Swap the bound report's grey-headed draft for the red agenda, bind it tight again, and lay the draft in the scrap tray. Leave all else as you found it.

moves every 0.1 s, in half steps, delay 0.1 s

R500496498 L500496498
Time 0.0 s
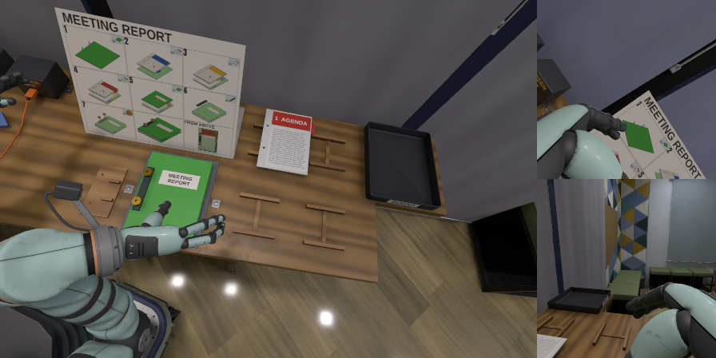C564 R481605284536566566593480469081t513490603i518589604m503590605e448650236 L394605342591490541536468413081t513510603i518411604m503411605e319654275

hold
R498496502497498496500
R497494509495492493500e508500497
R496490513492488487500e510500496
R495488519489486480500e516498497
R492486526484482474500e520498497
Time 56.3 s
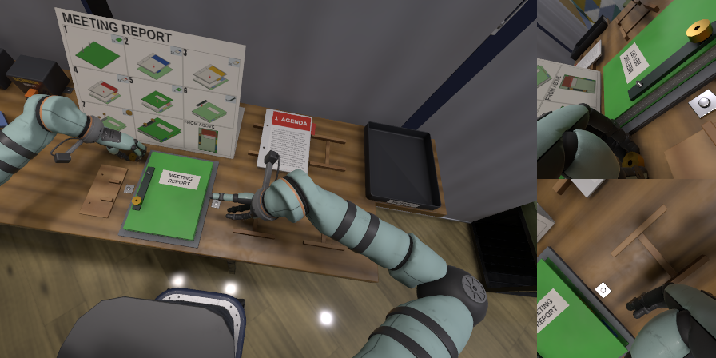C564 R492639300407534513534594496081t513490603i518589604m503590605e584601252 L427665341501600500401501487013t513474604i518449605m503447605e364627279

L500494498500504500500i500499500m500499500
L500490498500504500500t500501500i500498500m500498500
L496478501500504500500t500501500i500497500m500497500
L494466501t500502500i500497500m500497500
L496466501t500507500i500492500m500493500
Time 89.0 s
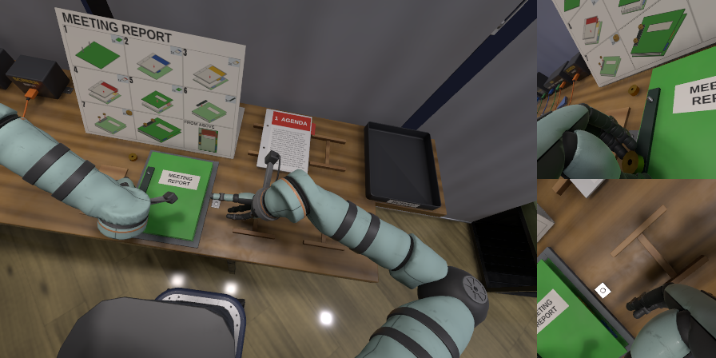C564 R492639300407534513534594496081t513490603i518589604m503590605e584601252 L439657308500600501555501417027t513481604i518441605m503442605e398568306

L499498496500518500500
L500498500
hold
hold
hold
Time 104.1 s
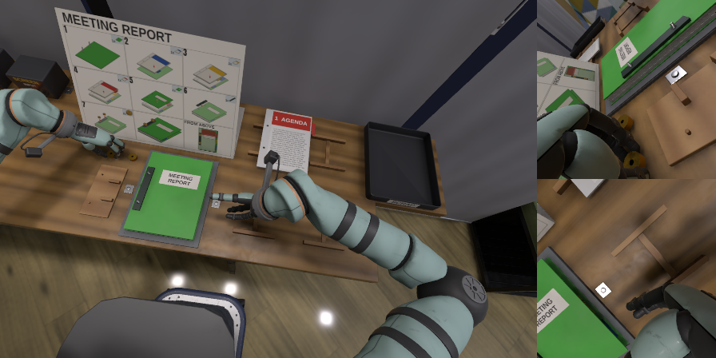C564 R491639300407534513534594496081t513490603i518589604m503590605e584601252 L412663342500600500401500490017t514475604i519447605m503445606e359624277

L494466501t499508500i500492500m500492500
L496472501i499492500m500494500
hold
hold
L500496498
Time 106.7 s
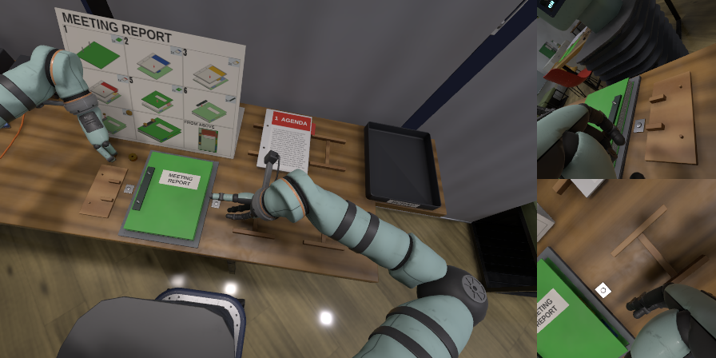C564 R492639300407534513534594496081t513490603i518589604m503590605e584601252 L418652337500600500450500587019t513483591i514438591m505463562e370602296

L531494469500594500500t500499500m500500501
L531496469500594500500t501500500i500501500
L531496469500592500500t500494499i501508498m500500499
L531496469500592500500t500499500i500500501m500500501
L531496469500592500500m500500501
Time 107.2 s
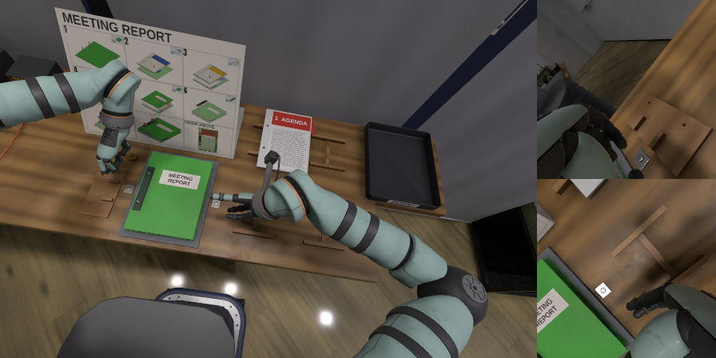C564 R492639300407534513534594496081t513490603i518589604m503590605e584601252 L428651328500600500545500589013t514479590i515444590m505463562e387588305

L530498471500592500500m500500501
L530500471500592500500e537474506
L529502469500592500500
L528504471500588500500
L524506474500582500500
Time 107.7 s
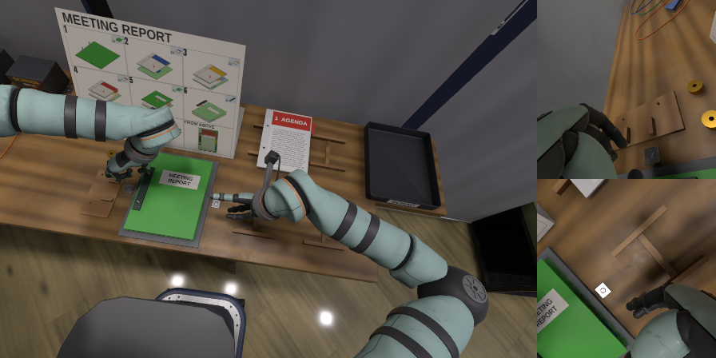C564 R492639300407534513534594496081t513490603i518589604m503590605e584601252 L436652321500600500596500529016t514481590i514441592m505463563e395580306

L519504479500564500500
L512502486500540498500
L507500493500520498500
hold
hold
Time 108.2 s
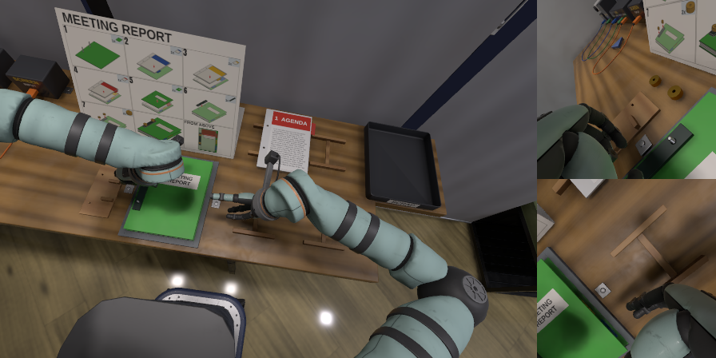C564 R492639300407534513534594496081t513490603i518589604m503590605e584601252 L440653317500600500599500486016t514481590i514441592m505463563e399576306

hold
L497498496500500500500
L497500496t500499500i500502499
L498504498502500502500t501496499i501504498m500500499
L498512498505500505500t500499500i500501500
L498522498507500507500
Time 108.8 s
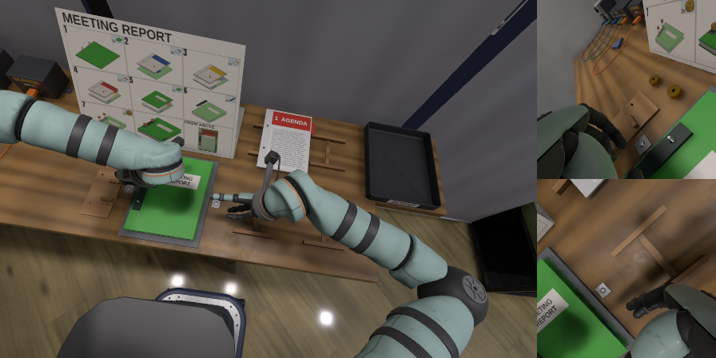C564 R492639300407534513534594496081t513490603i518589604m503590605e584601252 L440655317499600501599501486013t514479590i514443591m505463562e400576307

L496526499509500507500
L496526499507500507500
L498520498507500505500e512524500
L498512498
L498506498
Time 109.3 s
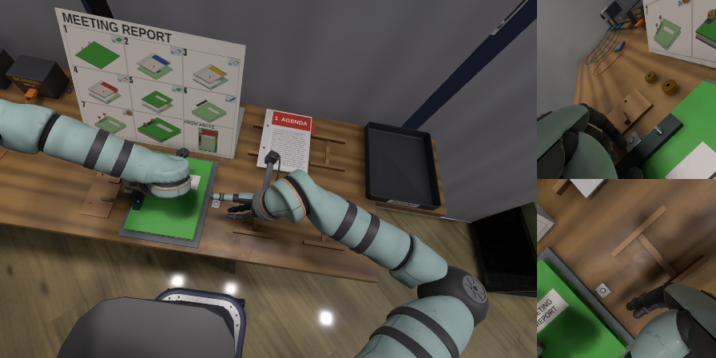C564 R492639300407534513534594496081t513490603i518589604m503590605e584601252 L439662317493599508599508486014t514480590i514442592m505463562e404582307

hold
Lt501500501
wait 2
Lt501497501i501505500
Lt501496501
Li500505500
Lt500497500i500505500m500500501
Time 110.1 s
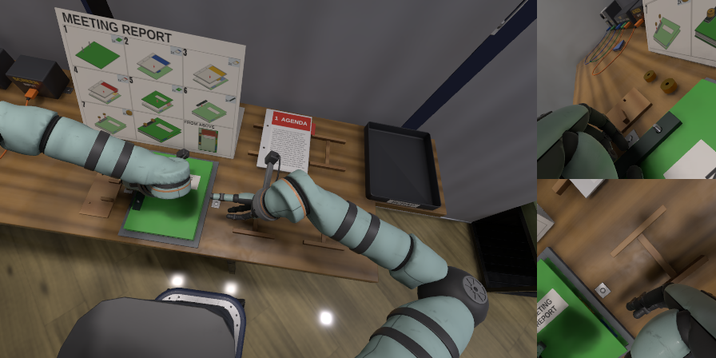C564 R492639300407534513534594496081t513490603i518589604m503590605e584601252 L440662317493599508599508486010t514477590i515445592m505464562e404582307

Li500505500
Lt499501500i500501499
Lt500499499i501503498m500500499
Lt500496498i501505497m500500497
Lt501494498i501506497
Lm500500497
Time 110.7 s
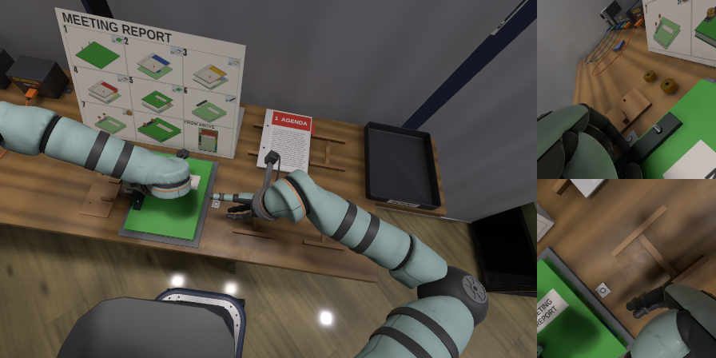C564 R492639300407534513534594496081t513490603i518589604m503590605e584601252 L439662317493599508599508486007t514475590i515449591m505464561e404582307

Lt501493498i502508497m500500497
hold
Lm500500497
hold
L498496500
L498492500t500493497i500508496m500500498
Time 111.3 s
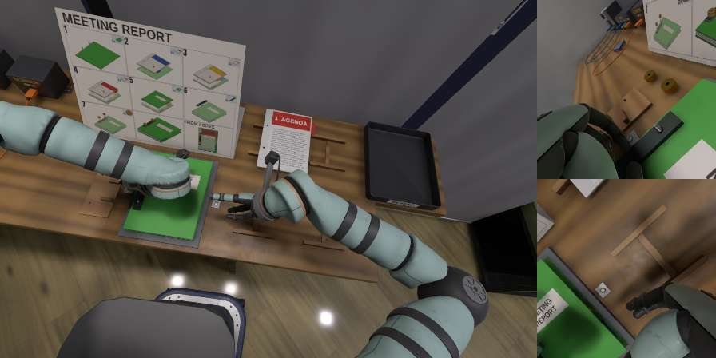C564 R492639300407534513534594496081t513490603i518589604m503590605e584601252 L439662317493599508599508486006t515475590i516449592m505464556e404582307

L498488498
L498484498
L499482496m500499498
L499480496
L497476496
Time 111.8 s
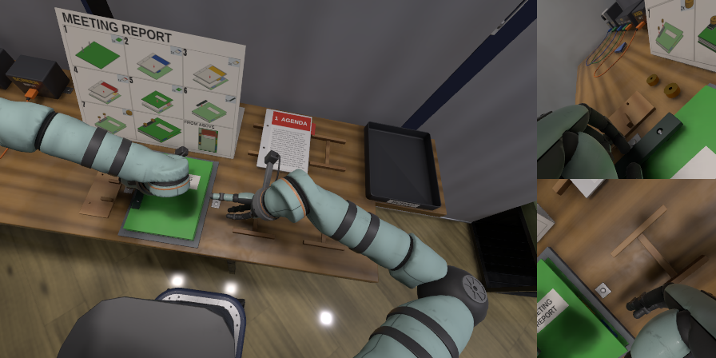C564 R492639300407534513534594496081t513490603i518589604m503590605e584601252 L439659317493599508599508486006t515475591i515449592m505463554e404580307

L498476498
L500478498
L498484498
hold
hold
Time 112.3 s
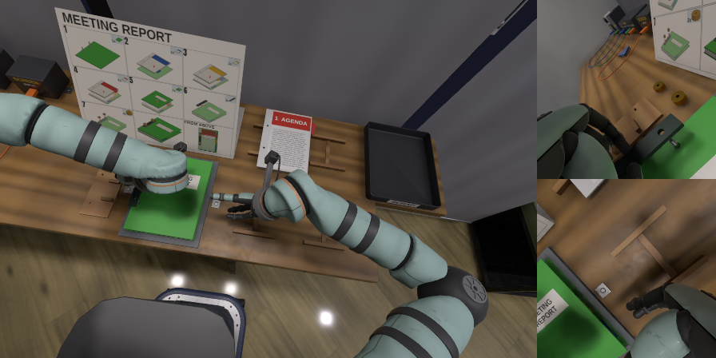C564 R492639300407534513534594496081t513490603i518589604m503590605e584601252 L439654317493599508599508486007t515475591i515449592m505463553e403576307

hold
L500496498
L496496499
L486498498
L471498497
L453498496
L441498496502498500500
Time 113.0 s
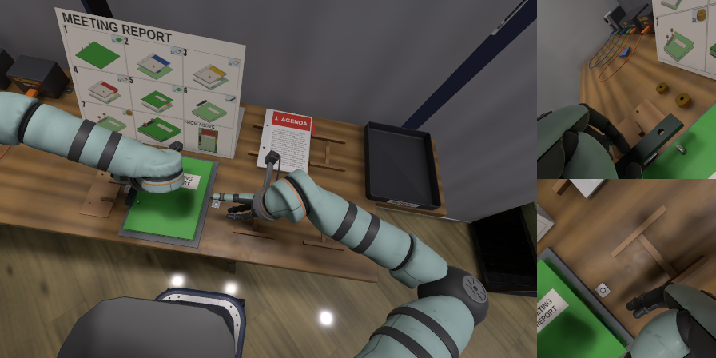C564 R492639300407534513534594496081t513490603i518589604m503590605e584601252 L436654317493599508599508486007t515475591i515449592m505463553e400575307

L437502496
L442510495502500500500
L455520495
L469528497e479526497
L483528497e486530498
